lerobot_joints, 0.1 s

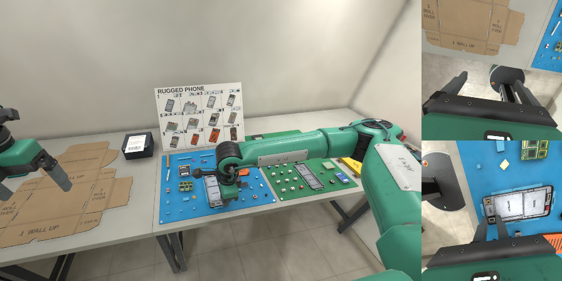R joints 85 40 -98 122 -99 82 -7, 454 -128 21, 0 0 -100, 100 0 0, 21. L joints 104 69 -83 125 -74 104 -122, 432 324 236, 0 0 -100, 0 -100 0, 110. Torso joints 604. Base. Camera 139 -16 554, 77 -15 -62, -19 -98 0
{"right_j1.pos": 85.4, "right_j2.pos": 39.9, "right_j3.pos": -98.3, "right_j4.pos": 122.4, "right_j5.pos": -99.2, "right_j6.pos": 82.2, "right_j7.pos": -6.9, "right_grip.pos": 19, "left_j1.pos": 104.2, "left_j2.pos": 69.4, "left_j3.pos": -82.6, "left_j4.pos": 125.4, "left_j5.pos": -73.6, "left_j6.pos": 103.7, "left_j7.pos": -121.7, "left_grip.pos": 100, "t1.pos": 604.0, "forward.pos": 0.0, "left.pos": 0.0, "turn_left.pos": 0.0}

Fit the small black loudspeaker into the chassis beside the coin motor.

{"right_j1.pos": 85.6, "right_j2.pos": 40.0, "right_j3.pos": -98.2, "right_j4.pos": 122.6, "right_j5.pos": -99.2, "right_j6.pos": 82.4, "right_j7.pos": -6.7, "right_grip.pos": 19, "left_j1.pos": 104.2, "left_j2.pos": 69.4, "left_j3.pos": -82.6, "left_j4.pos": 125.4, "left_j5.pos": -73.6, "left_j6.pos": 103.7, "left_j7.pos": -121.7, "left_grip.pos": 100, "t1.pos": 604.0, "forward.pos": 0.0, "left.pos": -0.1, "turn_left.pos": 0.0}
